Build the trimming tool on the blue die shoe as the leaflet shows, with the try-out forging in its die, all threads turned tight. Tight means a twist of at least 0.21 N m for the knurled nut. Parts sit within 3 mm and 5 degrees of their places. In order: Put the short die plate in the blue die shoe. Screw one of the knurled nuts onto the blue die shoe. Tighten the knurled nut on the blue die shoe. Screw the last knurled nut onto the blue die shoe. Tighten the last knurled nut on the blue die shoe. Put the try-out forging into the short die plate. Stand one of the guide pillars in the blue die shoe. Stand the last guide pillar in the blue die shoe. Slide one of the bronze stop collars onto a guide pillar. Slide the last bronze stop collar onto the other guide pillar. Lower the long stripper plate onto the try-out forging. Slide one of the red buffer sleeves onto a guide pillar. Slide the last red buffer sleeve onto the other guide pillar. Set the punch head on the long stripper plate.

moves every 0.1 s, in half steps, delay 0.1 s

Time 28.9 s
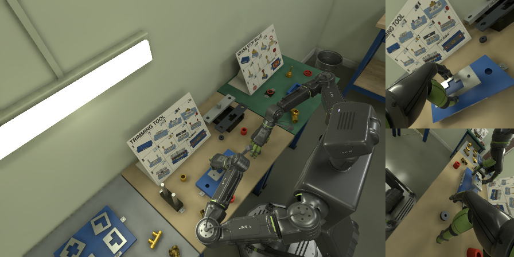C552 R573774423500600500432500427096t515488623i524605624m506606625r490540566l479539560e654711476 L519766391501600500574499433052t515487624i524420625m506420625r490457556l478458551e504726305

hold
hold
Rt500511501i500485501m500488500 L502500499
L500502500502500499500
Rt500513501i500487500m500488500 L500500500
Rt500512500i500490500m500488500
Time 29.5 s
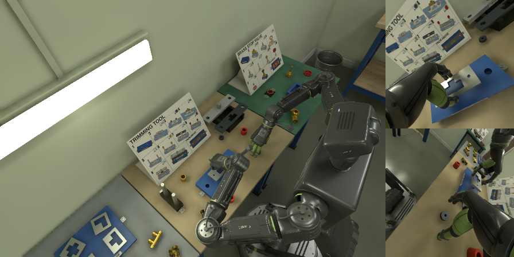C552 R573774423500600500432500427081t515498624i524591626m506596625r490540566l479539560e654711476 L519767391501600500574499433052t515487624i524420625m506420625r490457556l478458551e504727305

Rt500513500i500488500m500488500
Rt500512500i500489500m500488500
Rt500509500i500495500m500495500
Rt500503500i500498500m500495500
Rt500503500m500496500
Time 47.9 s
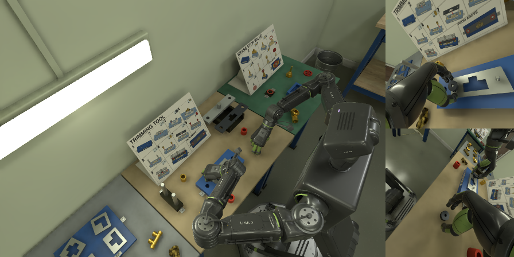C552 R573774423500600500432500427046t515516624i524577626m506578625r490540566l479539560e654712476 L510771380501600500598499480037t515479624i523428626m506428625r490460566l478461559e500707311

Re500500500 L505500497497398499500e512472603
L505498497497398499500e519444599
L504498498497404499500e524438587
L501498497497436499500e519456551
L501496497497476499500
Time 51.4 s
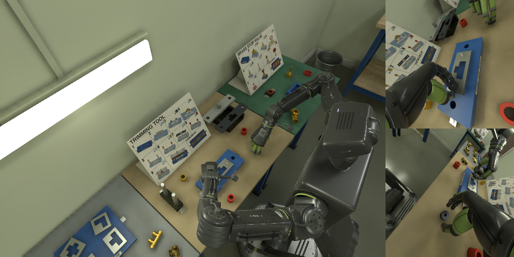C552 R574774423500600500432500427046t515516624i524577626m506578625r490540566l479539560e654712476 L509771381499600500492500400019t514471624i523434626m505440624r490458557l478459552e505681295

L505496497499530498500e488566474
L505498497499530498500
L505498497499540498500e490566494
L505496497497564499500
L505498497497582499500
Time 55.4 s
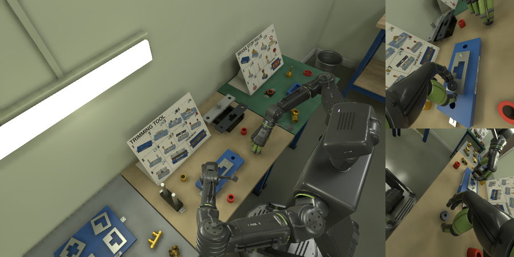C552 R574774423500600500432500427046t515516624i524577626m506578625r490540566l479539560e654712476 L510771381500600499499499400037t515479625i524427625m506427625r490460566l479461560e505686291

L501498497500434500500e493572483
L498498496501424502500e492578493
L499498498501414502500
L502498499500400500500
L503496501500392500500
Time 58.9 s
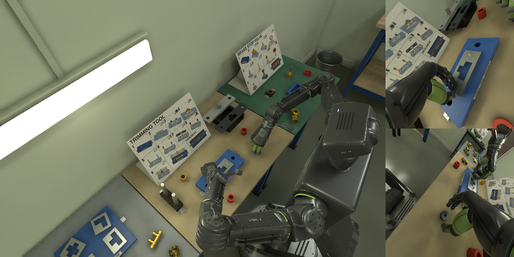C552 R573774423500600500432500427046t515516624i524577626m506578625r490540566l479539560e654712476 L509772381500600499516499401019t514470624i524433626m505440625r490460559l479460553e506677297

L506496499500530500500e500494509
L506496499500528500500
L506496499500528500500r499499499l500499499
L506496499499530498500e485568467
L506496499499530498500e487572471
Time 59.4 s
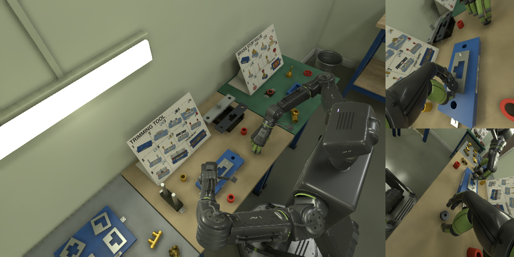C552 R573774423500600500432500427046t515516624i524577626m506578625r490540566l479539560e654712476 L509772381499600500486500401019t514471624i524433626m505440625r490458557l478458551e505684293

L505496497499530498500r500499499
L506496499499538498500e491562496
L506496499496560497500e489576508
L505496497498580496500
L507496496499596498500
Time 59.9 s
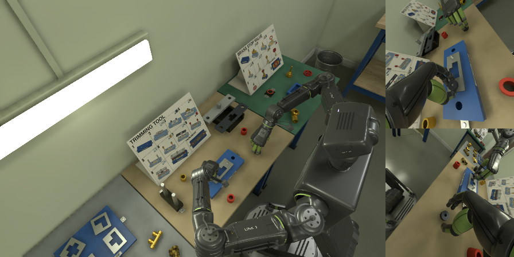C552 R574774423500600500432500427046t515516624i524577626m506578625r490540566l479539560e654712476 L509772382499600500453499412019t514470624i524433626m505441625r490458556l478458551e503698291

L507496496499608498500e488526588
L509498495497614499500i497518495r500499500e492512604
L508498493497616499500e500508609
Re496496500 L507496492497616499500e505508606
L505498493497616499500e514496602
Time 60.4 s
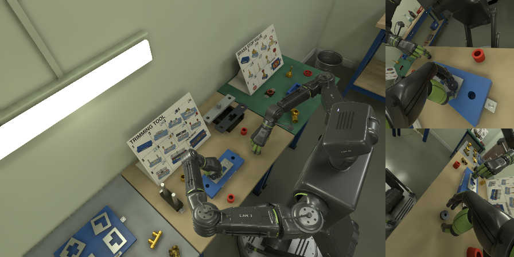C552 R574774424500600500432500427046t515516624i524577626m506578625r490540566l479539560e654712476 L510772382499600501400500491019t514470624i524433626m505440625r490457556l478458551e501705313

L504498491496616500500e520486592
L504498491496614502500e520488575
L501496493496580502500e515492549
L499496494496534500500
Lt505477492i498515494m501508496
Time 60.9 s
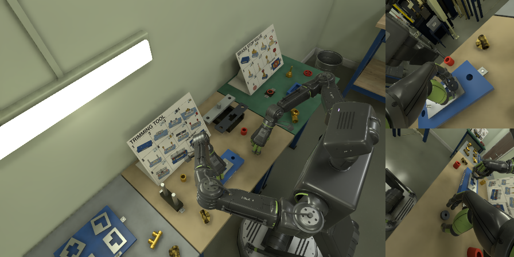C552 R574774424500600500432500427046t515516624i524577626m506578625r490540566l479539560e654711476 L511772382501600501437500577019t513471624i524435626m505441624r490457556l478458551e504703333

L499498494498500501500
hold
L501498497500500500500
hold
hold
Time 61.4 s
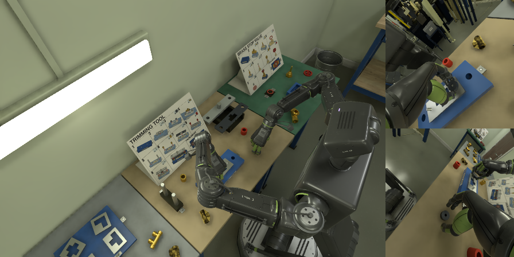C552 R574774423500600500432500427046t515516624i524577626m506578625r490540566l479539560e654711476 L512772382501600500440500580019t513472624i524435625m506441624r490457556l478458551e505703334

Lt506477492
hold
L501498497500500500500
hold
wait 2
L500496496498494501500t504486496i498510497m500505498
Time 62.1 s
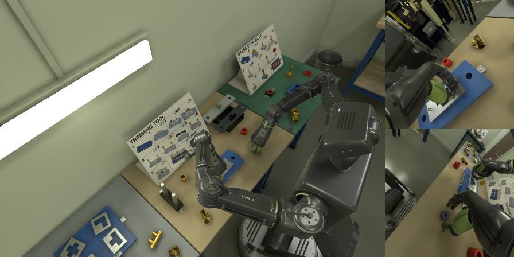C552 R574774423500600500432500427046t515516624i524577626m506578625r490540566l479539560e654711476 L512772382501600501441500581019t514471624i524435625m506441624r490457556l478458551e505703334

L499496494496490502500t501498500i500502500m500501500
L497496495498488501500t500502500i500498500m500498500
L497496495498482501500t500503500i500496500m500496500
L497498495498444501500t501507500i500492500m500489500r500501501l500501501
L498498496500406500500t502507500i500493500m500488500r500500503e483506448
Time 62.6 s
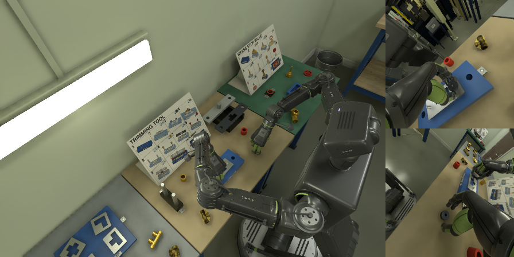C552 R574774423500600500432500427046t515516624i524577626m506578625r490540566l479539560e654711476 L511772382500600500430500572026t513475624i524432625m506437625r490457556l478458551e504704331

L498496496499388498500t501504500i499498500r500502506l501502505
L498496496499384498500t501500500m500497500r500501503l500501503e483500414
L501496497502384499500r500503504l501501506
L502496499502384499500r500501505e494496396
L502496499501382497500l501501504
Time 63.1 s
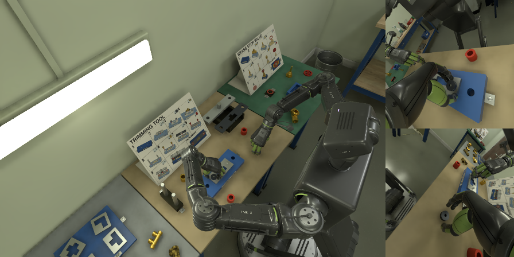C552 R573774423500600500432500427046t515516624i524577626m506578625r490540566l479539560e654711476 L510772381499600500401499487037t515479624i523428625m506427625r490459561l478460555e501704312

L499496498501386497500r500500502l500500502e509478411
L501496497501402497500r500500501l500500501
L504496498501420497500
L504496498502428499500e510458472
L504498498500436500500
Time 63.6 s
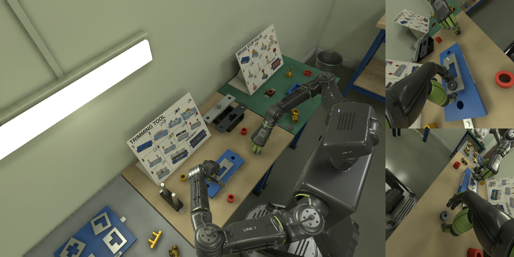C552 R574774423500600500432500427046t515516624i524577626m506578625r490540566l479539560e654711476 L510772381500600499453499412036t515479624i523428625m506427625r490460566l479461559e502699291

L504498498500444500500e506464494
L505498497500448500500e503492489
L503498496502448499500e501520486
L501498497502442499500e499544482
L501498497500432500500e497554490
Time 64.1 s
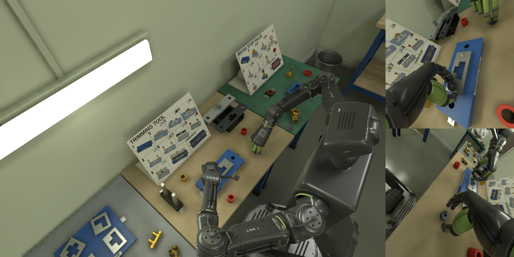C552 R574774423500600500432500427046t515516624i524577626m506578625r490540566l479539560e654711476 L510772381500600499505499400036t515479624i523428625m506427625r490460566l479461559e504693287

L499498498500424500500
L499498498501416502500
L502498499498402501500
L504498498500392500500e485516594
L504498500500388500500
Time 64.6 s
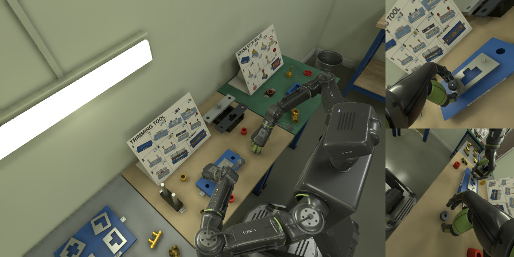C552 R573774423500600500432500427046t515516624i524577626m506578625r490540566l479539560e654711476 L510772380501600499572499431036t515479624i523428625m506427625r490460566l479461559e502704293

L504498500498388501500
L505500497496386500500e504504618
Re500502500 L507500496496386500500e513460618
L505498497496386500500e521428607
L505498497497404499500e525436584
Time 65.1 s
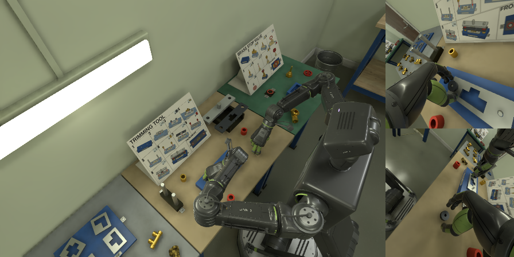C552 R573774423500600500432500427046t515516624i524577626m506578625r490540566l479539560e654712476 L511772380501600500592499539036t515479624i523428625m506427625r490460566l479461559e503700327

L504494498498446501500
L501496497500482500500
hold
hold
L501498497499504498500t500496500i500505500m500504500e503494505
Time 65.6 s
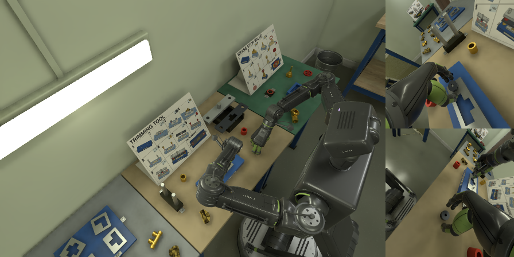C552 R574774423500600500432500427046t515516624i524577626m506578625r490540566l479539560e654711476 L511771380500600500573500568036t515479624i523428625m506427625r490460566l479461559e505696332

L499498498500506500500
L499498498500508500500t500496500i500505500m500504500
L500498496500508500500t500496500i500505500m500504500
L500498496500506500500i500505500m500504500
L500498496500514500500t500501500i500501500m500504500
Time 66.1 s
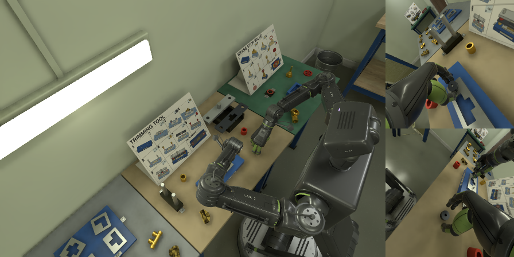C552 R574774423500600500432500427046t515516624i524577626m506578625r490540566l479539560e654711476 L511772380501600499577500564027t515475624i523434626m506432625r490460566l479461559e505695332

L499498498500552500500m500504501
L497500499500592500500m500504501e491476453
L499498498500610500500m500505500
L498498496503614501500m500506500e490472410
L499498498502614499500t500495499i500504499m500503498
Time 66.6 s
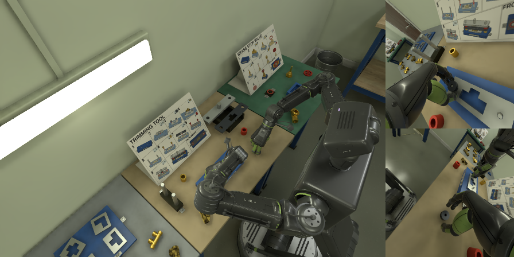C552 R574774423500600500432500427046t515516624i524577626m506578625r490540566l479539560e654711476 L510772380501600498599500511025t515476624i524434626m506438626r490460566l479461559e503691323

L500496500500616500500t501485497i499509498m500506497r500500498l500500498e500484395
L502496504502616499500t502476493i498513496m500509495r500500497
L504496503502610499500t502477492i498515495m500510494l501500497e512482416
L505496502503586501500t503477493i498517495m499512495r500500497
L507496501502560499500r500500497l501499498
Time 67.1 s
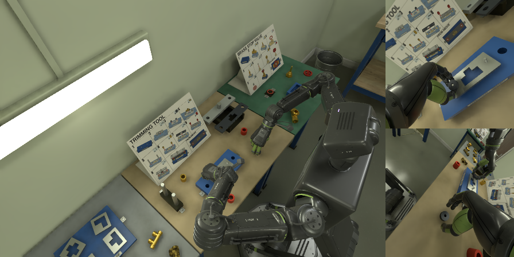C552 R573774423500600500432500427046t515516624i524577626m506578625r490540566l479539560e654711476 L509772380500600499551499414018t515470623i524433626m506442624r490460563l479461557e504685295

L508496502501548497500i498518495l500500498
L510498501499546498500i497520494r500500497l500500498e511452524
L509498500499544498500e512452530
L508496498499538498500t505478492r500499497l500499498e507474521
L508496498499532498500e500496509
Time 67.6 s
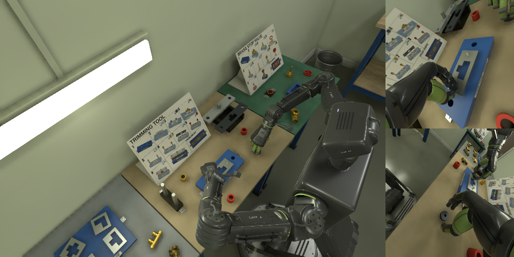C552 R573774423500600500432500427046t515516624i524577626m506578625r490540566l479539560e654711476 L509772381499600499508499400016t513470624i523433626m505444624r490460559l479460554e506676297

L508498498500528500500e493524495
L509498500502528499500r499499498l500499498
L508496498499530498500
L508496498498530496500e488566477
L508498498498530496500r500498499e490562485
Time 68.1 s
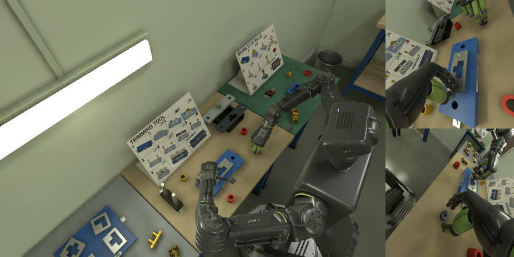C552 R573774423500600500432500427046t515516624i524577626m506578625r490540566l479539560e654711476 L509772381499600500483500401016t514470624i523433626m505444624r490459556l478459551e505684293

L510496497498538496500e491566491
L510496497497560499500e489576506
L508498498499580498500e488564536
L509498495498596496500i498520493m501508496e488542561
L511498494496608497500e489526585
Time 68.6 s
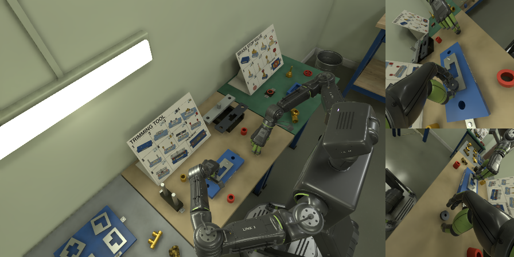C552 R573774423500600500432500427046t515516624i524577626m506578625r490540566l479539560e654711476 L509772382498600500439499420016t514470624i523433626m505444624r490457556l478459551e502701294

L510498493496614497500e495520605
L509498491496616497500e502514608
L508498489496616497500e509506609
L507498487497616499500e512494603
L504498486496616500500e519490590
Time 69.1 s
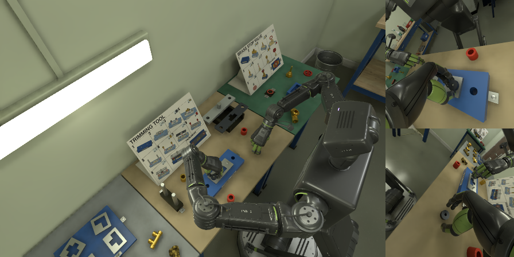C552 R574774424500600500432500427046t515516624i524577626m506578625r490540566l479539560e654711476 L511772383500600501401500512016t514470624i524434626m506444625r490457556l478459551e501705319

L502498487496614500500t506477492e521486577
L499496489496582500500e516490551
L497496490496534502500
hold
hold
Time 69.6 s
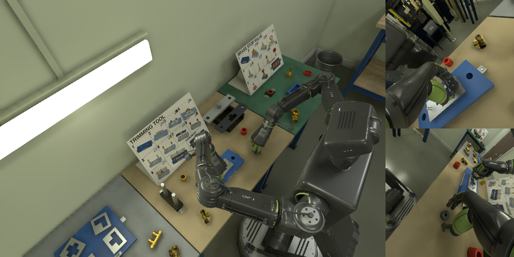C552 R574774423500600500432500427046t515516624i524577626m506578625r490540566l479539560e654711476 L512772382501600501439500580017t513471624i524435626m506444624r490457556l478459551e505703333

L500498496500500500500t507476492m500507497
hold
L498498496
hold
hold
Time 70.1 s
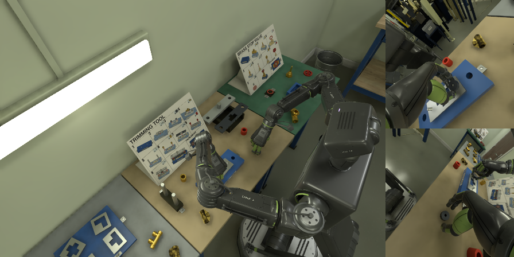C552 R574774423500600500432500427046t515516624i524577626m506578625r490540566l479539560e654711476 L512772382501600502440499580016t514471624i524435626m506444624r490457556l478459551e505703334

L501498497500500500500
hold
hold
hold
L497498495497494499500t504485496i498512497m500504499
L494496492496490500500t501497500i500502500m500501500
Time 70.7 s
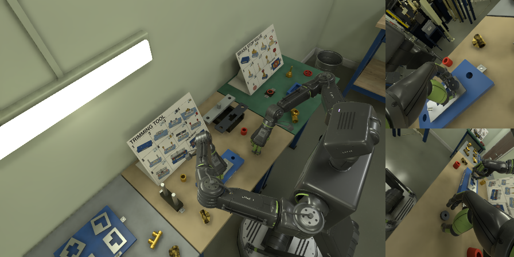C552 R574774423500600500432500427046t515516624i524577626m506578625r490540566l479539560e654711476 L512772382501600502441499581016t515471624i524435626m506444624r490457556l478459551e505703334

L494496492496488500500t500502500i500498500m500498500
L494498492496480500500t501503499i500496499m500497499
L493498492497444499500t501507499i500493499m500489499r500501501l500501501
L494498494498406501500t502509500i500492499m500484499r500501502l501502503e483508448
L496498493500388500500t501505501i500497500m500484500r500502506l501502505e481502426
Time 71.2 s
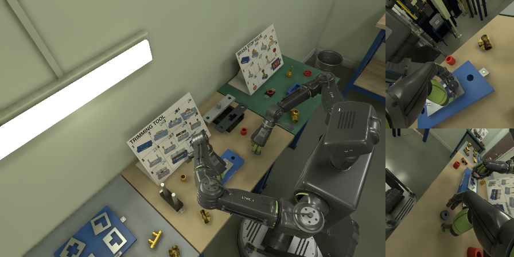C552 R574774424500600500432500427046t515516624i524577626m506578625r490540566l479539560e654711476 L511772382500600500418500558030t515476624i524428625m506436625r490458556l478459551e503704327

L501496497501384497500t500501501m500491501r500501504l500501503e483500414
L502494499501382497500i500502500m500500501r500503504l500500502
Re498498501 L502494499499384498500r500502503l500500502e496494400
L501496497501384497500t500499500m500503500r500501503
L501496497501386497500r500500502e509478407
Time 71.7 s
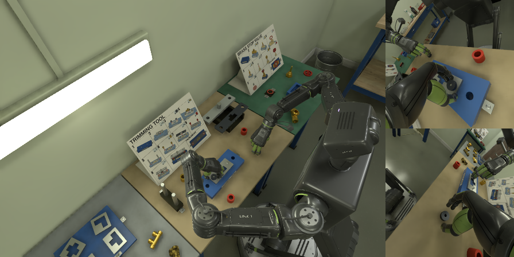C552 R573774423500600500432500427046t515516624i524577626m506578625r490540566l479539560e654711476 L510772381498600499406498466038t515479625i524427625m506426625r490461562l478461556e500703307

L504494498503400496500r500500502l501500502
L504494498503416496500r500500502e511466453
L504498498501426497500r500499501
L504498498499436498500r500499501l500500501
L504498498500446500500
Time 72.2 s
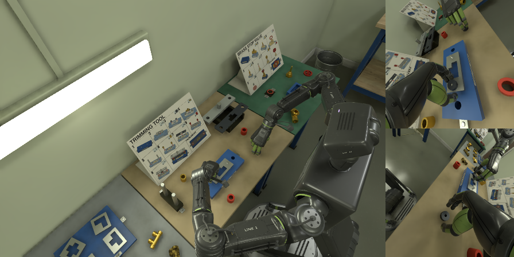C552 R573774423500600500432500427046t515516624i524577626m506578625r490540566l479539560e654711476 L509772381500600499466499406037t515479625i524427625m506427625r490461565l479461559e503695290

L504498498500450500500e504476495
L504498498502452499500e501510490
L503498496500448500500e498542479
L501498497500436500500e496560484
L498498496500424500500
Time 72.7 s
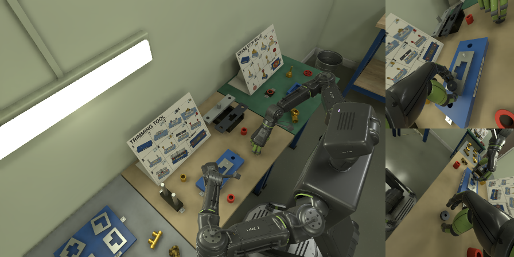C552 R574774423500600500432500427046t515516624i524577626m506578625r490540566l479539560e654711476 L510772381500600499513499401037t515479625i524427625m506427625r490460566l479461559e504694287

L499498498500418500500
L500496500501406502500
L502498499500394500500e485514590
Re500502500 L504498500500388500500
L504498500498386501500
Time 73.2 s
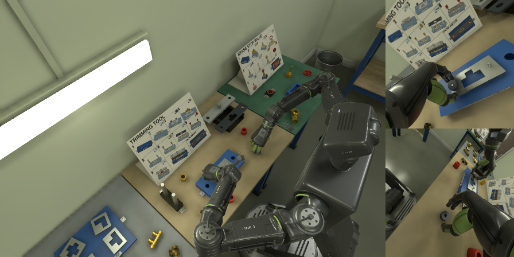C552 R573774423500600500432500427046t515516624i524577626m506578625r490540566l479539560e654711476 L510771380501600500588499452037t515479625i524427625m506427625r490460566l479461559e501703303

L505502497497384499500e504520618
Re500500500 L505498497497386499500e511480614
L507500496496386500500e521444611
L505498497496396500500e526432590
L503496496498436501500
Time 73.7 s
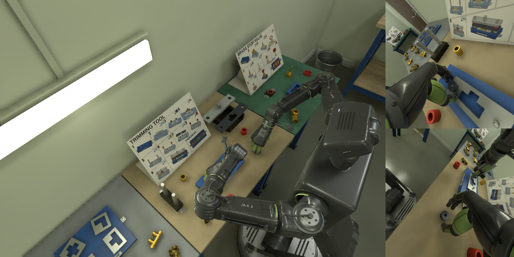C552 R574774423500600500432500427046t515516624i524577626m506578625r490540566l479539560e654711476 L511772380501600500589499545037t515479625i524427625m506427625r490460566l479461559e503701326

Le508484519
L500496496
L499498498499500498500
hold
hold
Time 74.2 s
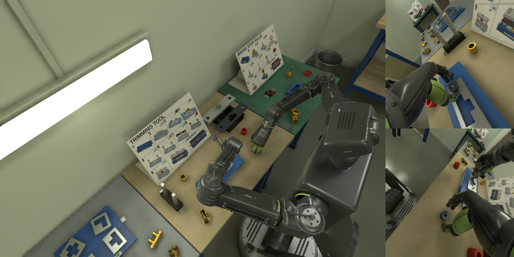C552 R574774423500600500432500427046t515516624i524577626m506578625r490540566l479539560e654711476 L511772380500600499573500568037t515479625i524427625m506427625r490460566l479461559e505695333

L502498499500502500500t500495500i500505500m500505500
L500498500500506500500
L499498498500508500500t500495500i500505500m500505500
L501498497500508500500t500495500i500505500m500505500
L500498496501506502500t500500499i500505500m500505500
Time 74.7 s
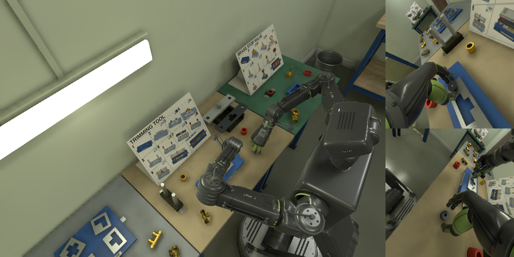C552 R574774423500600500432500427046t515516624i524577626m506578625r490540566l479539560e654711476 L511772380501600499576500565027t515475625i524433625m506432625r490460566l479461559e505695333

L498498496501514502500i499500500m500505500
L498500496502552499500m500505500
L499500498502590499500i500499500m500505500e490476451
L498498496500608500500t500493499i500505499m500502499
L499496498500612500500t502479495i499512497m500508496r500499498l500500498e489474413
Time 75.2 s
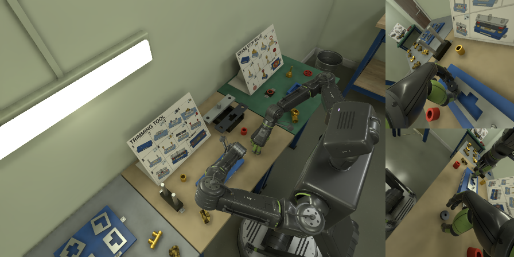C552 R574774423500600500432500427046t515516624i524577626m506578625r490540566l479539560e654711476 L510772380500600499595500532025t515476624i523433625m506439626r490460566l479461559e504692327

L497498499500614500500t503466487i498518494m500514492r500500497
L500496500500614500500t504464485i497520493m499516491l501500497e499484392
L500496500502612499500t504464484i497521492m499517491r500500497e507482399
L501496502502608499500i496522492m499517492r500500497l501499498
L503496501503588501500m501515493r500500497l501499498e512478450
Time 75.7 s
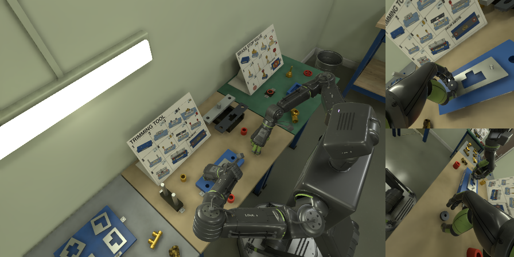C552 R573774423500600500432500427046t515516624i524577626m506578625r490540566l479539560e654711476 L510772380500600498567499426018t515471623i525434625m505442624r490460562l479461556e503686297

L504496500502566499500r500500497l500500498
L506496499499554498500l500500498
L509498500499552498500t504466485i496523491r500499497l500500498e512454523
L509498500501546497500e508466523
L508496498501536497500l500499498e503486514
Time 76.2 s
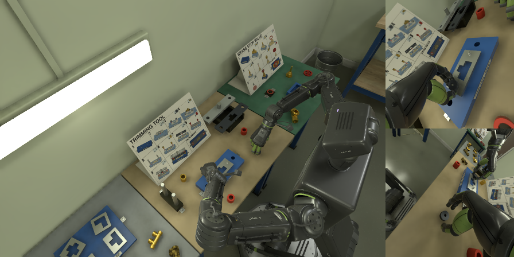C552 R573774423500600500432500427046t515516624i524577626m506578625r490540566l479539560e654711476 L509772381499600499517499402018t516471623i524434626m507441624r491460559l479460553e506678296

L508496498500530500500r499499498e496508502
L509498500500530500500e490534485
L509498500499530498500e486560469
L508496498499530498500r500498499l500499500e487570471
L510496497498530496500e490564481
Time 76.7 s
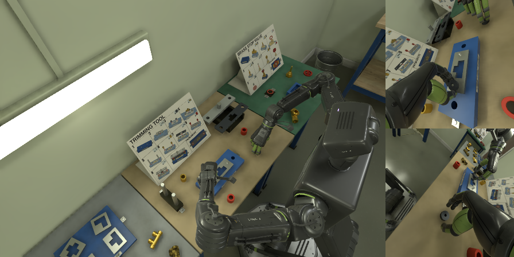C552 R573774423500600500432500427046t515516624i524577626m506578625r490540566l479539560e654711476 L509772381499600500486500401018t517471624i523434626m508441624r490458556l478459551e505683294

L510496497498538496500e491566487
L510496497499560498500e489580501
L510496497499576498500
L509496495496590497500
L509496495496604497500t501466484e488528584
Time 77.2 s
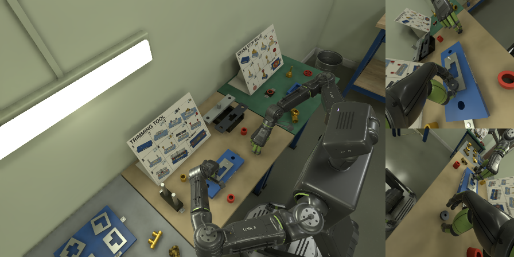C552 R573774423500600500432500427046t515516624i524577626m506578625r490540566l479539560e654711476 L509772382499600501443500418018t517471624i523434626m508441624r490457556l478458551e502701293

L510496493498604496500e492516591
L509496491498592496500
L506496490496582497500
L505496488497580499500
L505496488497578499500e508496570
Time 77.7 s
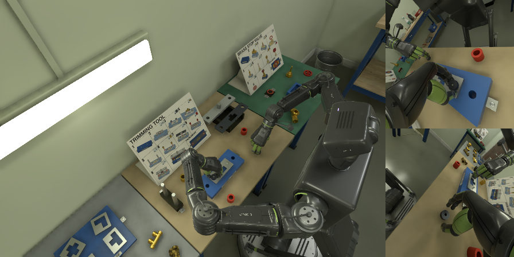C552 R574774424500600500432500427046t515516624i524577626m506578625r490540566l479539560e654711476 L510772383500600501400500491018t516471624i523434626m508441625r490457556l478458551e501706313

L503496489496578500500e513484570
L501496490496558500500e511490553
L499496489496526500500e506496524
hold
hold
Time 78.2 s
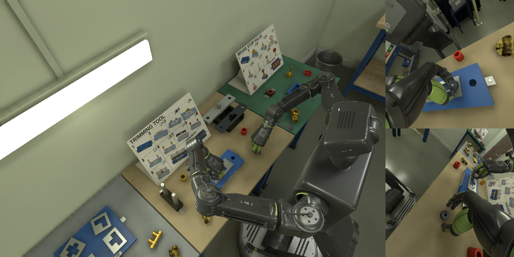C552 R574774424500600500432500427046t515516624i524577626m506578625r490540566l479539560e654711476 L511772383500600501411500545019t515471624i523434625m507441624r490457556l478458551e503704327

hold
L500498496500500500500
hold
L500498496
hold
L501498497500500500500
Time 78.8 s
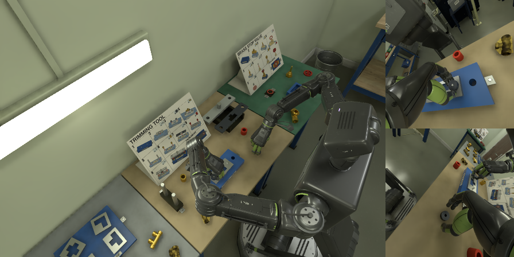C552 R574774423500600500432500427046t515516624i524577626m506578625r490540566l479539560e654711476 L511772383500600501411500546018t515471623i523434625m508441624r490457556l478458551e503704327

Lm498514493
hold
hold
L501498497500500500500
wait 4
Lt501481494i499512497m499507497
Lt500501500i500501500m500501500
Lt500502500i500498500m500498500
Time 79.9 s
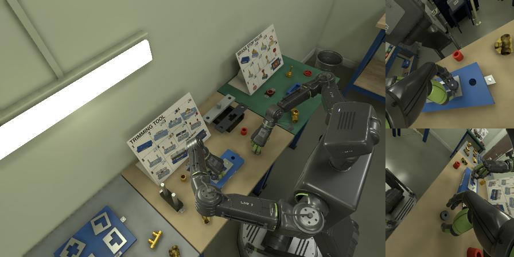C552 R574774423500600500432500427046t515516624i524577626m506578625r490540566l479539560e654711476 L511772383500600502411499546019t515471624i523434626m506441624r490457556l478458551e503704327

Lt500504500i499496500m501496500
Lt500509500i499490500m501486500r500501502l500501501
Lt500510500i500488499m500483500r500504504l500500503
Lt500507500i501488499r500501505l500501504
Lt500502500i501492499m499495500r500501503l501503504
